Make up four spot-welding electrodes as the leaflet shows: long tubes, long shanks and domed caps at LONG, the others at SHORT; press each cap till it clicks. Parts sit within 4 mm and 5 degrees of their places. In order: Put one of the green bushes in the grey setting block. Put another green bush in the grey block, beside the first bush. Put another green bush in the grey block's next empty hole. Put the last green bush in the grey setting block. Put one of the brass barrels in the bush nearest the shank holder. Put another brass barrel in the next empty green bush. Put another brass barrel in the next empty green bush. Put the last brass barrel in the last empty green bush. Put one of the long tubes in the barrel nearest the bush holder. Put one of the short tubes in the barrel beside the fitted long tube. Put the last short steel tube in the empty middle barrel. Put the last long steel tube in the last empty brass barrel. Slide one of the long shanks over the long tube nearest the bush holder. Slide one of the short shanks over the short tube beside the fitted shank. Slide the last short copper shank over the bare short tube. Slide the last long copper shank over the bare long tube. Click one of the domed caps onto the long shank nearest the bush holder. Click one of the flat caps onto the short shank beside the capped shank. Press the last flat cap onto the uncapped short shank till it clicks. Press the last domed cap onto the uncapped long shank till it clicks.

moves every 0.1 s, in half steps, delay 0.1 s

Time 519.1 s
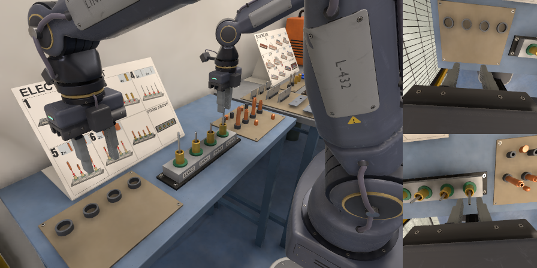C530 R518578428500600500563500578027e587484424 L453568340500600500563500578041e520482308

R525454536
R541484562
R549510573
R552526576
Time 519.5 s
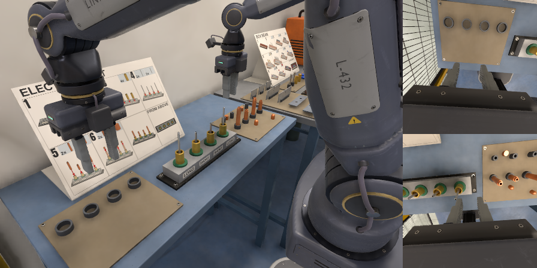C530 R524571438500600500563500578035e594482426 L453568340500600500563500578041e520482308

R549538573
R543544565
R529540544
R517532522
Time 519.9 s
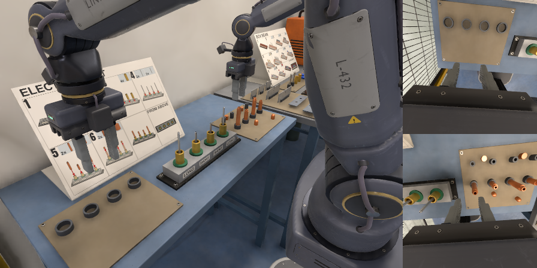C530 R534581454500600500563500578035e599483434 L453568341500600500563500578041e520483308

R508516507
hold
hold
hold
hold
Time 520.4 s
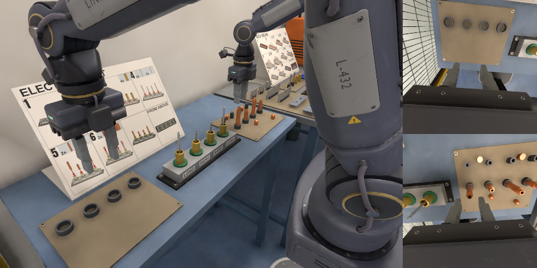C530 R534583455500600500563500578035e598483434 L453568341500600500563500578041e520482308

R502516499
R502532499
R502542499
R500542500
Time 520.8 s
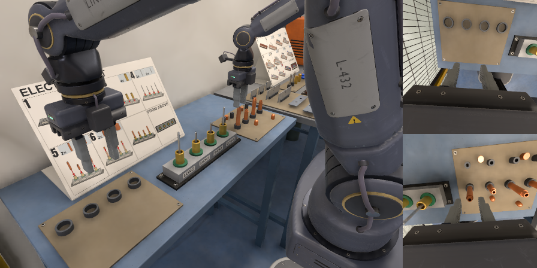C530 R534588454500600500563500578035e597484435 L453568341500600500563500578041e520482308

R503540500e484518515
R503532500
R503518500
R502504499
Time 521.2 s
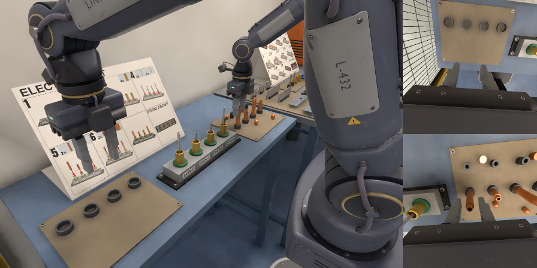C530 R534596454500600500563500578035e593488437 L453568341500600500563500578041e520483308

hold
R503498500500500500466
R503498500
hold
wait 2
